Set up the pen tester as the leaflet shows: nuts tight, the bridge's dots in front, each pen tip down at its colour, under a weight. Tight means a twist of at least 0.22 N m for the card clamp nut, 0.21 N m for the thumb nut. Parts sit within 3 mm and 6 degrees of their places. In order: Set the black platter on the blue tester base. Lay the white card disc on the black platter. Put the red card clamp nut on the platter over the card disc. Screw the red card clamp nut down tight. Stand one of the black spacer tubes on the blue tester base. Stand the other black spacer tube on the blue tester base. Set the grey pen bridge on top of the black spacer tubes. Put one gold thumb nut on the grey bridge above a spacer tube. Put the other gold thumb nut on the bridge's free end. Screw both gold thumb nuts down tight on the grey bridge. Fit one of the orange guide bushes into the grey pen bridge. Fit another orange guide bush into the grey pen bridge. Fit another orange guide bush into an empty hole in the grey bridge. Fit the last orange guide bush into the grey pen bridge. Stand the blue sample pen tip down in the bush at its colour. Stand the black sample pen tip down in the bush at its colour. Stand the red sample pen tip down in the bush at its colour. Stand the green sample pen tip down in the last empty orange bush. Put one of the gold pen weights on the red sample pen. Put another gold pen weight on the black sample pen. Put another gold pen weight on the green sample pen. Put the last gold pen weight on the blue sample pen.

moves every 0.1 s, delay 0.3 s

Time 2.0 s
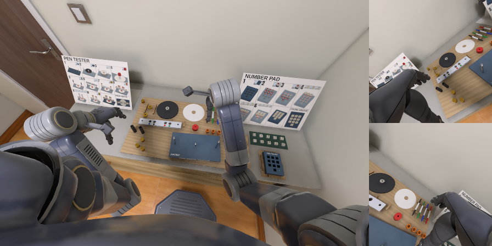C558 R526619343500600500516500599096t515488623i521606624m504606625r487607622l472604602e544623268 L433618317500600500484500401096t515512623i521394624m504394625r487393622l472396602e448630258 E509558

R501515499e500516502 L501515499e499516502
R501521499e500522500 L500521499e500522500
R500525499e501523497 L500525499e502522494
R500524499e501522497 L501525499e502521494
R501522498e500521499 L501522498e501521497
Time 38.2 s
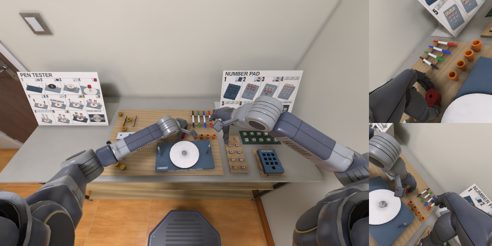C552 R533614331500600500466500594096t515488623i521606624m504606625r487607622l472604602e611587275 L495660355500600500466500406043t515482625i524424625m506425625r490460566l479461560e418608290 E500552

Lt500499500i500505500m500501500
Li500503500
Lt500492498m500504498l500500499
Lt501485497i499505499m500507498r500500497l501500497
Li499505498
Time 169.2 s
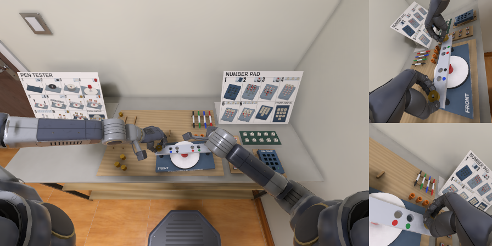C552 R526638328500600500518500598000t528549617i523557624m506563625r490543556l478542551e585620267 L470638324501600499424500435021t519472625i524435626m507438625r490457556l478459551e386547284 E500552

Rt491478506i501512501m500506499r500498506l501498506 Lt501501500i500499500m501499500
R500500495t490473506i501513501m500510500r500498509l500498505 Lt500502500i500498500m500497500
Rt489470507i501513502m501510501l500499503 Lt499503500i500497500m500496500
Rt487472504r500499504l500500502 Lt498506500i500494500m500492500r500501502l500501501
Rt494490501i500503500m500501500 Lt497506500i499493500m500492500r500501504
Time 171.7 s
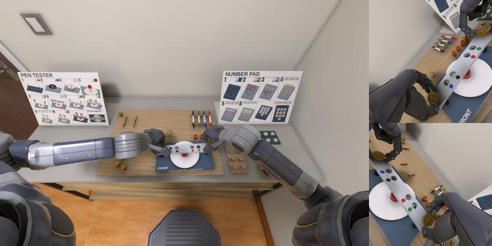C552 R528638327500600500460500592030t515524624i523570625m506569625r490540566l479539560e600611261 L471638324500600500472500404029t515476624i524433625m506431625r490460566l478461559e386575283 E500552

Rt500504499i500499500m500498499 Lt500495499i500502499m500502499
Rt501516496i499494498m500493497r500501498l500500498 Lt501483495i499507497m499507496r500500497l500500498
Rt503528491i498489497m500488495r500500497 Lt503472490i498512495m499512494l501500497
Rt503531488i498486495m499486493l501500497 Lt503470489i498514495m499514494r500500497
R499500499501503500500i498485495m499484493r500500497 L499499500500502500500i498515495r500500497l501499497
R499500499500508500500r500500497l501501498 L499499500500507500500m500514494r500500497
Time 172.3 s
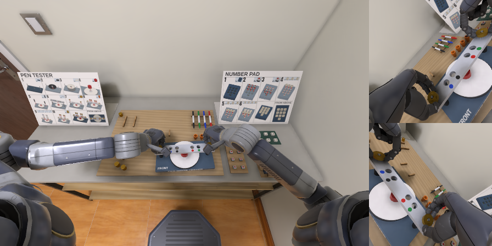C552 R528638327500600500460500592023t515527624i523566625m506565625r490540565l478539558e600611261 L471638324500600500471500404022t515473624i524436625m506435625r490460565l478461558e386575283 E500552

R499499500500512500500r500500497l501501498 L499499501500512500500r500500497l500500498
R498499500500513499500t506530488r500500497l500500498 L499499501500513500500t501472489r500500497l500500498
R498500500500513499500l500500498 L498499501501513500500e494481497
R498500500500513500500t509531488i498487496r499501497l500500498 L498499501501513499500t499471489i497513496r500499497l500499498
R498499499500513500500 L498499501500514500500
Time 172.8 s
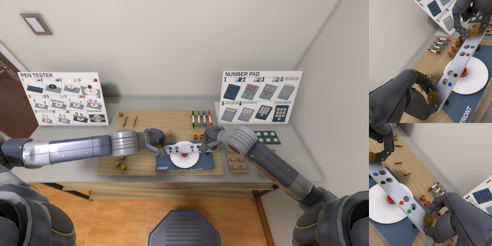C552 R527638328500600500472500596021t512528624i524564625m506565625r491540560l479540555e597614261 L470638324500600499460499408021t518472624i525437625m506436624r490460560l479460554e384572282 E500552

R498499499500513500500t512531488i498488496l500501498e489505508 L498500501500514500500t496471489i497514495m500512495
R498500500500514500500 L498500501500513500500t494472489r499499499l500499499
R499500500500514500500m499482492r500501499l500501499 L498500501500513500500
R499500499500514500500 L499500501500514500500t492472489m500510496r499499499
R498500499500513500500 L499500501500514500500
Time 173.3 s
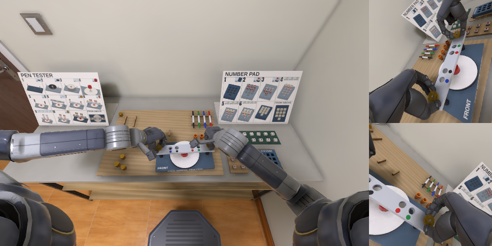C552 R526638328500600500496500600021t513528624i523562624m506566625r490541557l479541552e591617264 L470638324500600500439500421020t522472624i524436625m506437624r491459557l479459552e382562281 E500552

R498500500500511500500t510531488i498490497r500502499 L499499501501511500500
L499499501501506500500
R499499499t513531488i498491497 Lt492472489i497517494m500508496r500499500
Rt504528489i499492497m500481492
Rt495519492i499492497m500479491
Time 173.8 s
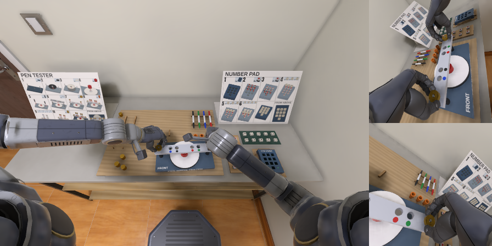C552 R526638328500600500517500598019t514529624i523561624m505566626r490543556l478541551e584620267 L469638325500600500424500436020t520472624i524435625m506439624r490458556l478458551e385549285 E500552

Rt492511496i499490497m500482493
Lt490472489m500507497
R501499498500500500500t492511495
Rt493512495i499489496m500481492
Rt493512494i499489496m500481492 Lt502475491i497518494
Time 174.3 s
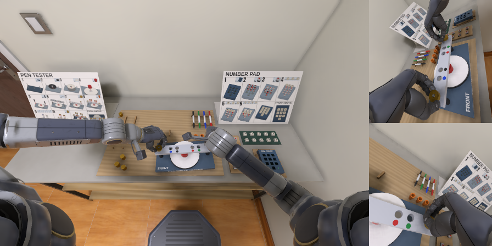C552 R526638328500600500518500598000t526549618i522557624m505564626r490543556l478541551e584620267 L470638324501600499423500436020t520472624i524434625m506439624r490457556l478458551e385548284 E500552

R501500497t493513494m499481492 Lt513484494i497518494m499510496
Ri498488496 Lt511490497
Rt495513494i498489496m499482492 Lt511490497i497517495m499510496
Rt495503499i499495498m501489495r500499502l500500501 Lt511489496i497518494m499510495
Rt492485503i500508500m501502498r500499503l500499503 Lt510488496i497520494m499509496
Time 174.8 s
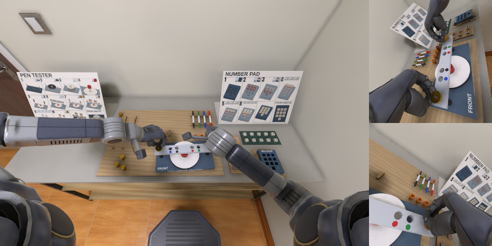C552 R526638328499600501518499598000t526549619i523556624m505562626r490543556l478541551e584620267 L470638325500600500423501436000t506452617i524438625m506443623r490457556l478458551e386547284 E500552

Rt490472505i501515501m501511499r500498508l500499505 Lm499510496
Rt489469505i501516501m501512499r500499505l500499504
Rt487468505m501510500 Lt510487495i494521493m500512495
Rt487476501m500503500r500500502l500500502 Lm500513494
Rt496495500i500501500 Li494522492m499514493
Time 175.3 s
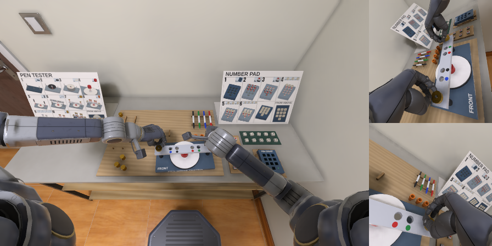C552 R526637328499600501518499598012t525541620i523567625m506568625r490541562l478540555e584620267 L470638325501600501423501436000t508450618i526438626m505445624r490457556l478458551e386547284 E500552

R500499498500498500500t501505501i500499500r500500502 Lt510486493i495523491m498516492
R501499497500489500500t503508501r500500502l501500501
R502500496500479500500r500499501
R502500496500475500500r500499501
R502499497500474500500l500499501e526486492
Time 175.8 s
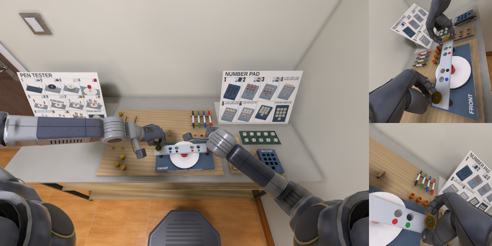C552 R526638328500600500515500599042t513517624i524574625m506574625r490541565l478540558e584620267 L470637326501600501423501436000t507450618i523439627m502445625r490457556l478458551e385547284 E500552

R501499498500474500500
R501499499500476500500
R501499499500485500500
hold
R499499498
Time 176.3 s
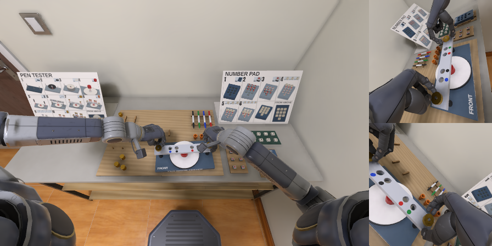C552 R527638327500600500468500595038t515520624i524573625m506573625r490540566l478539559e596614261 L470637326501600501423501436000t506450618i524440627m501445625r490457556l478458551e385547284 E500552

hold
hold
hold
R498499498
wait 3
Rt500505500i500495500m500496501
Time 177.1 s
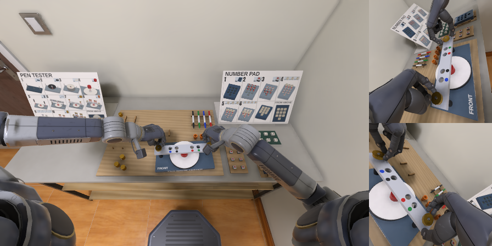C552 R527638327500600500460500592038t515520624i524573625m506573625r490540566l478539559e599612261 L470637326501600501423501436000t506450618i524440627m501445625r490457556l478458551e385547284 E500552

hold
Rt500505500i500494500m500495500
Rt500505500i500495500m500494500
Rt500505500i500494500m500494500
Rt500505500i500499500m500495500
Rt501507498i499496498m500497498
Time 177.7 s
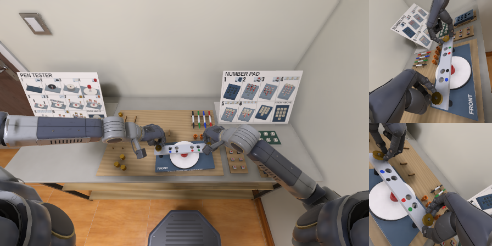C552 R527638327500600500460500592028t515525624i524567626m506569625r490540566l478539559e599612261 L470637326501600501423501436000t506450618i524440627m501445625r490457556l478458551e385547284 E500552

Rt502518494i498490497m500492496r500500498l501500498
Rt503529489i498485495m499487494r500500497
Rt503530489i498484495m499485494r500500497l501501497
R498499499501503500500t504530489i497484495r500500497
R498499499501508500500m500485494r500500497l500500498
R498499499500512500500t505530488r500500497l500500498
R498499499500513500500r500500497l500500498
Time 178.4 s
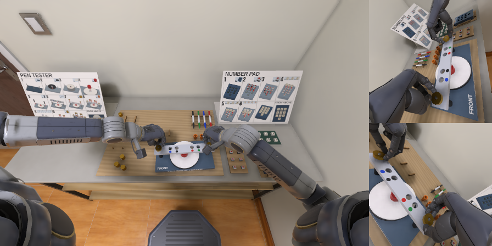C552 R527638327500600500460500592021t514529624i525564625m506565625r490540563l479539557e599612261 L470637326501600501423501436000t506450618i524440627m501445625r490457556l478458551e385547284 E500552

R498499499500513500500
R498499499500513500500t509531488r500501497l500501498
R498499499500513499500e489504508
R497499499500514499500
R498499499500514500500t511531488m498484493r499501499l500501499
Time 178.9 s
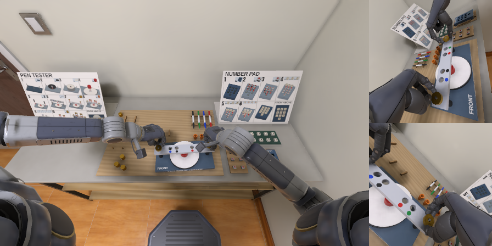C552 R527638327499600500479500598021t510528624i524563625m507565625r491540559l479540554e594616261 L470637326501600501423501436000t506450618i524440627m501445625r490457556l478458551e385547284 E500552

R498499499500513500500
R498499499500513499500i498489496r500501499
R499499499500514499500
R498499499501511500500
Rt511531488m501483492r499502499
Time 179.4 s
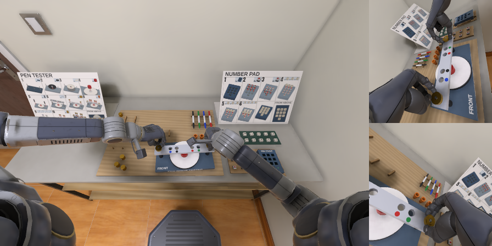C552 R526638327500600500504500600021t512528624i523561625m505566626r490541557l478542552e587619264 L470638326501600501423501436000t507450618i524440627m501445625r490457556l478458551e385547284 E500552

R500499498t503528489m501482492
Rt497521491i499491496m500481491
Rt494515493i499489496m499483493
hold
hold
